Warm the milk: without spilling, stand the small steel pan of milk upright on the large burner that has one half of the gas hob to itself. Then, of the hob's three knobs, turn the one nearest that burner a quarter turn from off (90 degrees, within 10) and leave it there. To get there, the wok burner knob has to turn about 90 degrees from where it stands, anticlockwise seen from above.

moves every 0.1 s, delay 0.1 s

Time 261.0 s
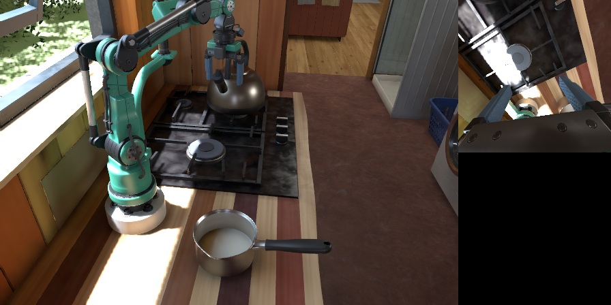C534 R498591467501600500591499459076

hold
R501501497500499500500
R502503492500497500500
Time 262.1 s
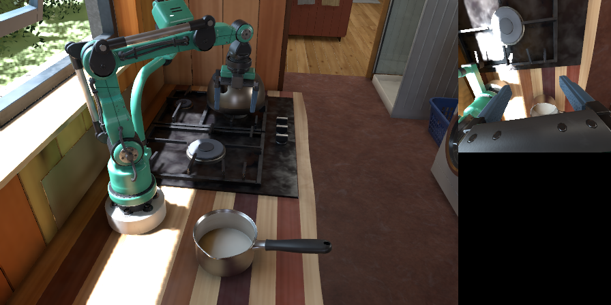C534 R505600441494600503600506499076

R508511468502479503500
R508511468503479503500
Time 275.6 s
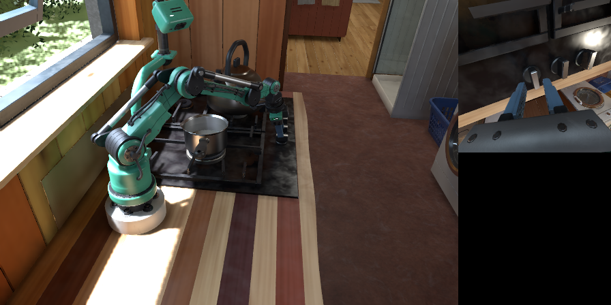C534 R544646494527594522513474596027

R504513503
R503509502
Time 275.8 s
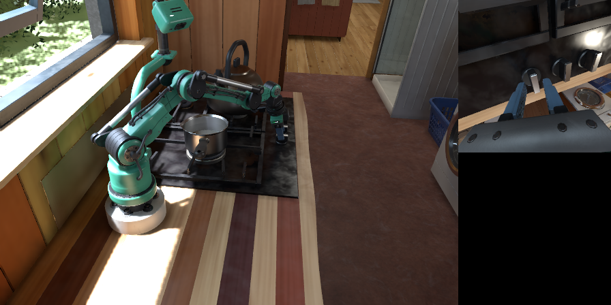C534 R545649495527594522513474596027

R502505501
hold
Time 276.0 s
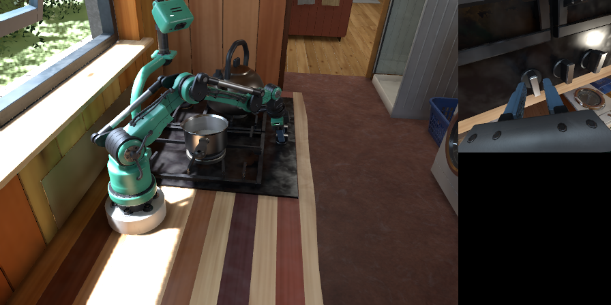C534 R545650495527594522513474596027

hold
R500500500500500500496
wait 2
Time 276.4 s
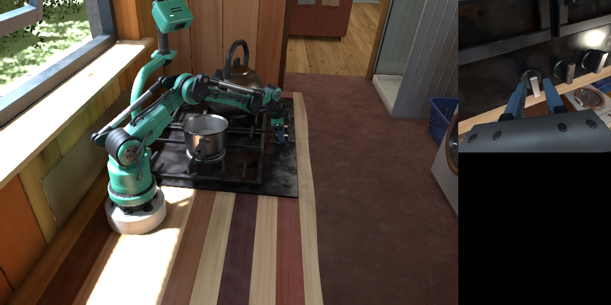C534 R546651495527594522513474596027

hold
R500500500500500500496
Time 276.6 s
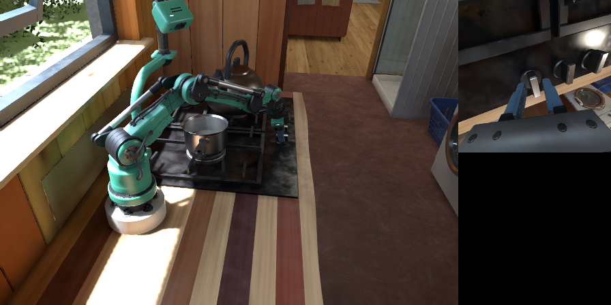C534 R546651495527594522513474596023

hold
R500500500500500500496
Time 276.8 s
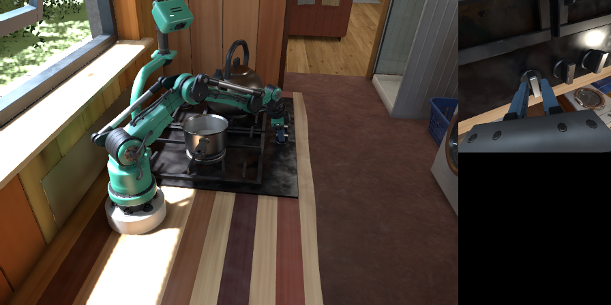C534 R546651495527594522513474596019

hold
R500500500500500500496
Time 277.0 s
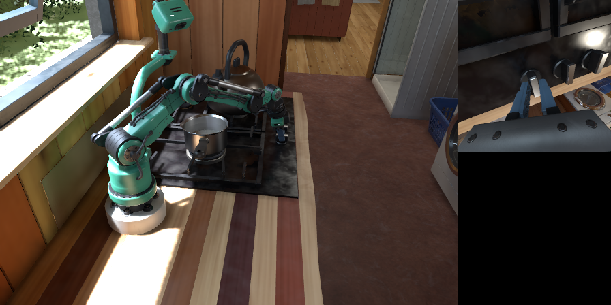C534 R546651495527594522513474596015

hold
R500500500499499499500
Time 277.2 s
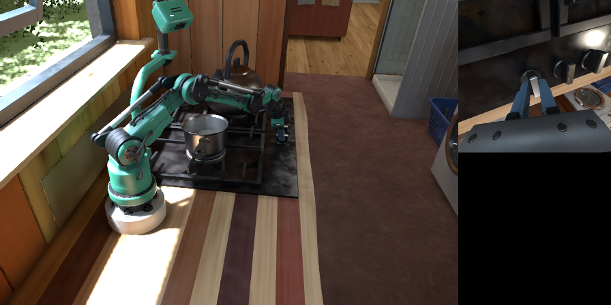C534 R546651495527594522513474596015

R500500500498494498500
R500500500497488497500
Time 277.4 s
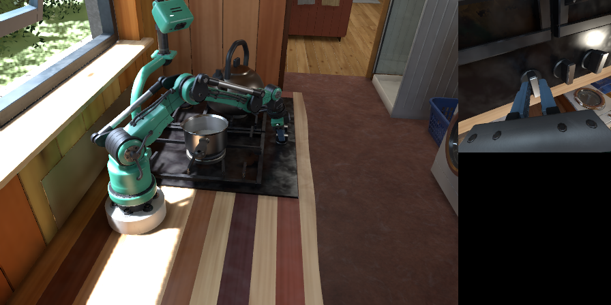C534 R546651495527594522512474596014

R500500500494479495505
R500500500492472494500
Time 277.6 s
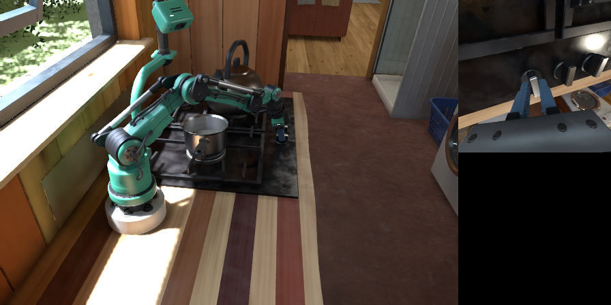C534 R546651495527594522503476597014

R500500500490466492500
R500500500489462491500
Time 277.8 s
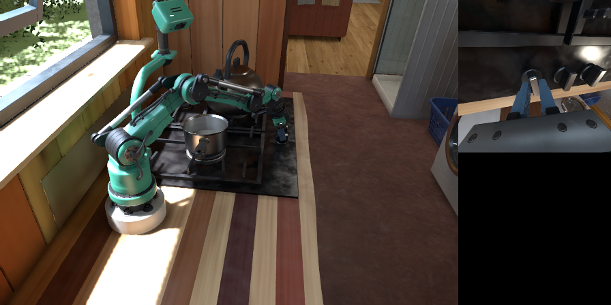C534 R546651495527594522483482597013

R500501500489461491505
R500501500489461491500
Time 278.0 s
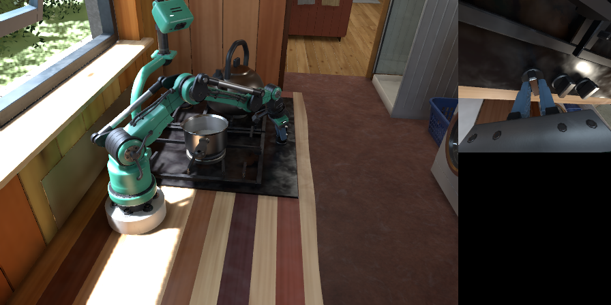C534 R546650495527594522456492589013

R500501499488460490500
R500500499489462491500
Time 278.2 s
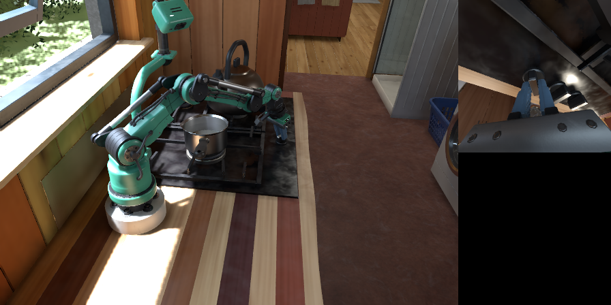C534 R545651495527594522432502573012

R500500499489465491500
R500500499490470492500
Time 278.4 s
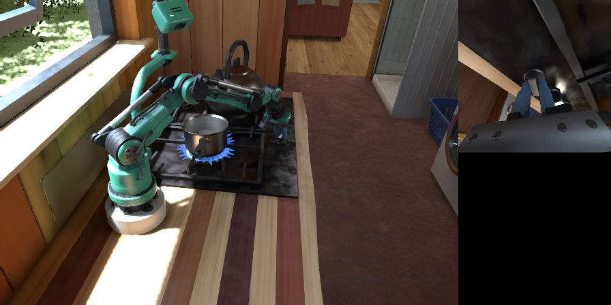C534 R545651495526594523414512550013

R500500499492477494500
R500500499494483495505
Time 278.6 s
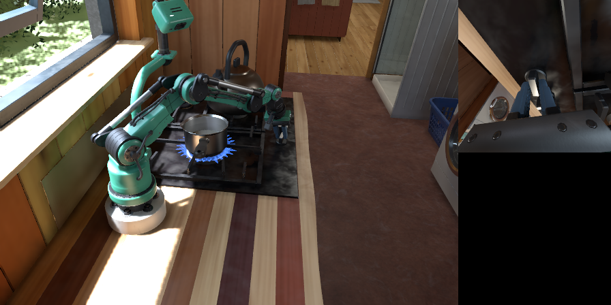C534 R545651495526594523406519529014

R500500499497491497500
hold
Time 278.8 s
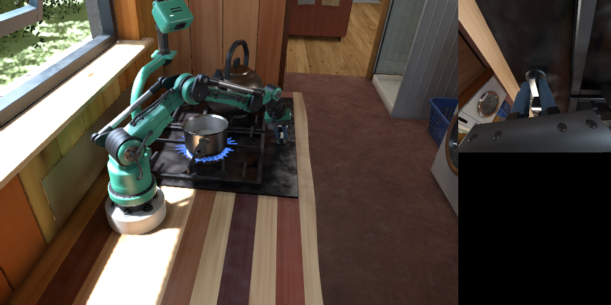C534 R545651495526594523404523515014

R500500499499500499500
hold
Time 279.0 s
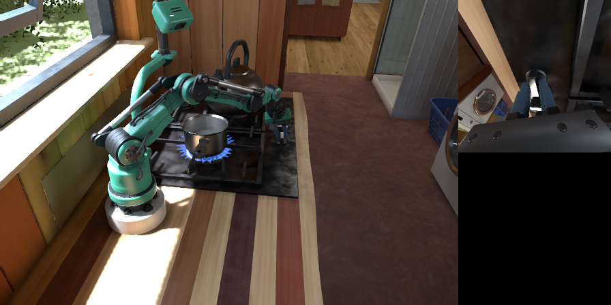C534 R545651495526594523404524512014

hold
hold
R501500499499501499514
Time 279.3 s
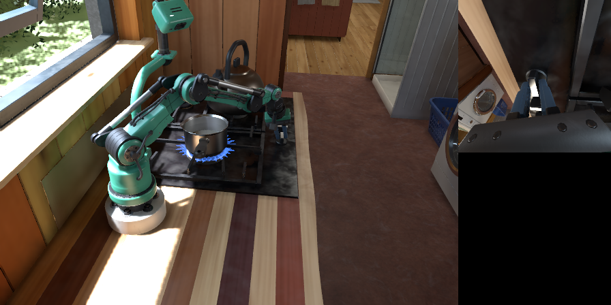C534 R545651495526594523404524512014

hold
R500500500
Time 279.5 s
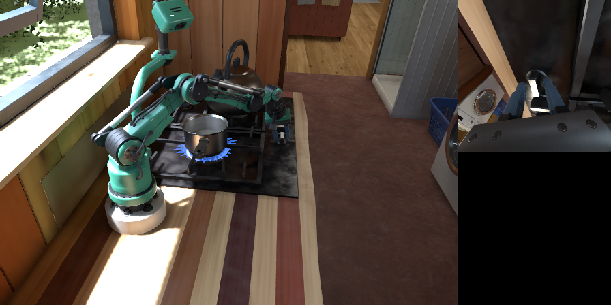C534 R546651495527594522404525512028

R499500500500500500500
R499498500
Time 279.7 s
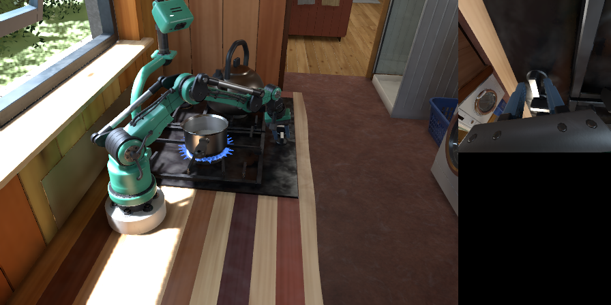C534 R545651495527594522404525512028

R498494499
R497487497
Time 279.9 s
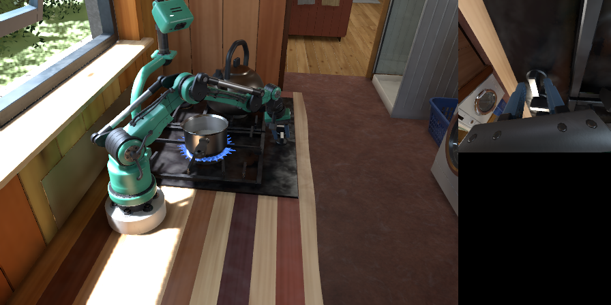C534 R545650495527594522404525512028

R495479495
R493470494500500500517
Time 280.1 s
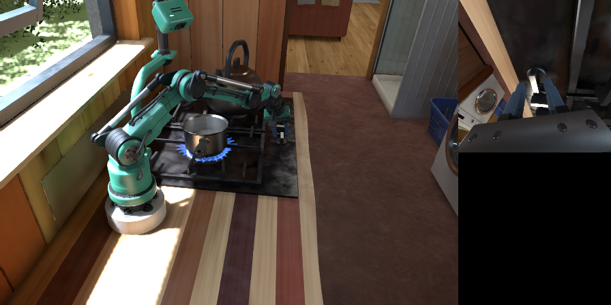C534 R544647494527594522404525512028

R491462493
R491457493501500499535
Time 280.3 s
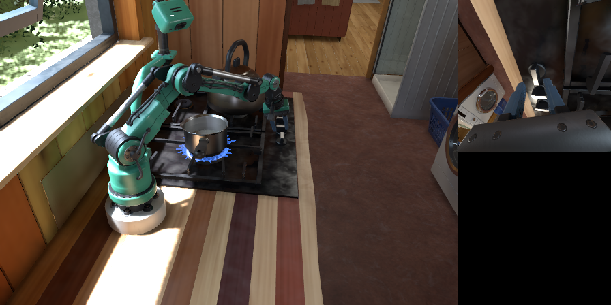C534 R543639493527594522404525512028

R492456494
R493459495501500499521
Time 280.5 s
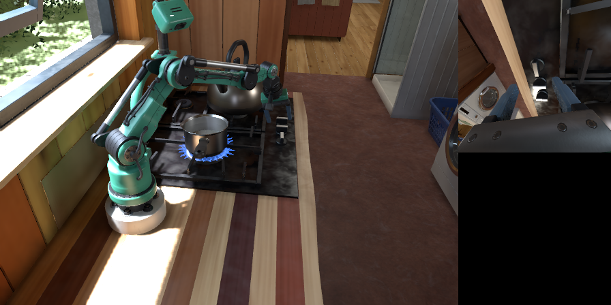C534 R541630491528593523404526513062

R494464496
R496473497
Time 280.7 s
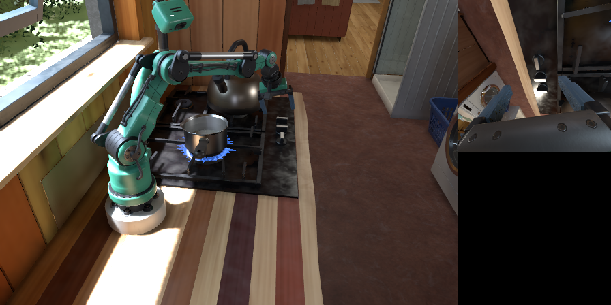C534 R539621490528593523404526513075

R498483498500500499500
R499491499
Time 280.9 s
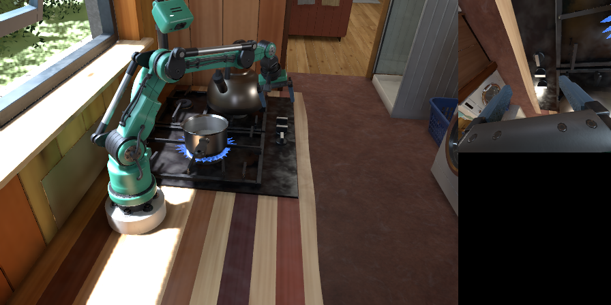C534 R539616489529593523404526513075

hold
hold
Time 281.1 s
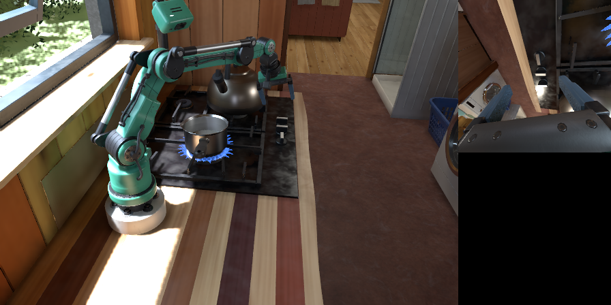C534 R538615489529593523405527513075

hold
hold
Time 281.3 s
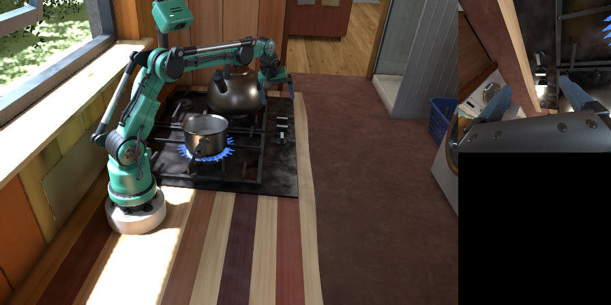C534 R538615489529593523405527513075

hold
hold
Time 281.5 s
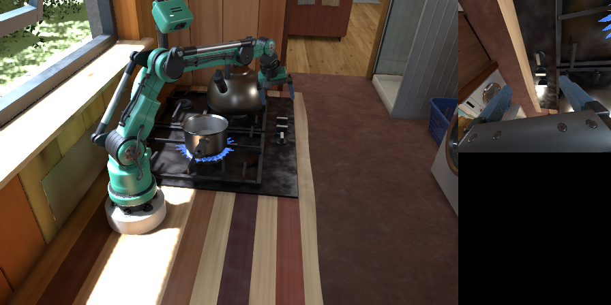C534 R538615489529593523405527513075

hold
hold
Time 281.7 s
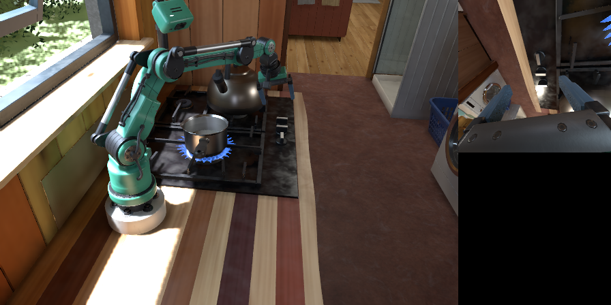C534 R538615489529593523405527513075

hold
hold
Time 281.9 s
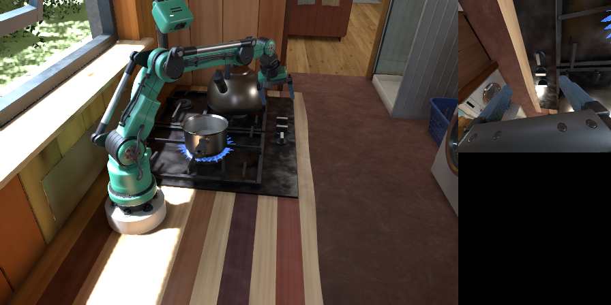C534 R538615489529593523405527513075

done
